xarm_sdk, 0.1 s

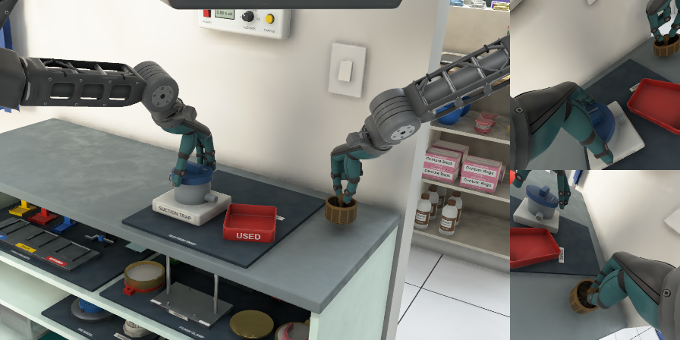R 188 -258 938, 1 0 -100, 100 9 1, 2, tips 15 35 124, 16 58 125, 6 45 63, -10 43 56. L 328 13 958, -2 1 -100, -63 78 2, 96, tips 15 11 123, 21 -103 125, 4 -105 125, -13 -105 122. Base. Camera -750 298 1422, 86 -33 -38, -34 -94 4
right.set_servo_cartesian([187.9, -257.6, 938.5, 179.7, 0.2, 95.1])
right.set_gripper_position(14)
right.move_thumb(15.0, 35.0, 124.3)
right.move_index(15.9, 58.3, 125.5)
right.move_middle(6.3, 44.8, 62.9)
right.move_ring(-10.2, 42.8, 55.8)
left.set_servo_cartesian([327.8, 13.0, 957.7, 179.1, -0.7, -141.2])
left.set_gripper_position(850)
left.move_thumb(15.2, 10.8, 123.5)
left.move_index(21.2, -103.0, 125.2)
left.move_middle(4.2, -104.6, 125.4)
left.move_ring(-12.8, -105.0, 121.6)
base.move(0.0, 0.0, 0.0)

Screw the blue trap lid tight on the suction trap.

right.set_servo_cartesian([188.0, -257.9, 938.7, 179.6, 0.3, 95.1])
right.set_gripper_position(0)
right.move_thumb(16.5, 46.7, 120.5)
right.move_index(17.7, 46.7, 121.6)
right.move_middle(6.2, 44.9, 63.5)
right.move_ring(-10.2, 42.0, 56.6)
left.set_servo_cartesian([330.3, 10.2, 957.7, 179.4, 0.0, -113.7])
left.move_thumb(15.2, 10.8, 123.9)
left.move_index(21.2, -104.4, 125.0)
left.move_middle(4.1, -104.4, 125.4)
left.move_ring(-12.8, -105.1, 121.6)
base.move(-0.1, 0.0, 0.0)
